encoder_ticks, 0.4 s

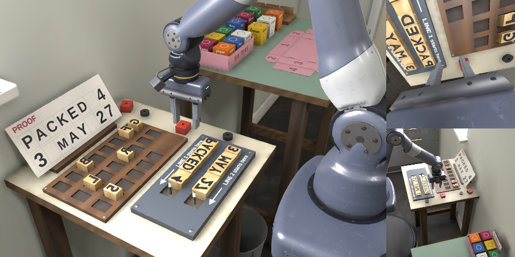R joints 5 33 98 0 49 -97, 464 -33 70, 0 0 -100, 100 5 0, 44. Torso joints 459. Base. Camera 37 655 607, 42 -71 -57, -86 -50 -1
2101,2420,3168,2047,2604,942,44,459,0,0,2048

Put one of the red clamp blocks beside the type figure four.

2155,2496,3084,2043,2610,882,44,459,0,0,2048
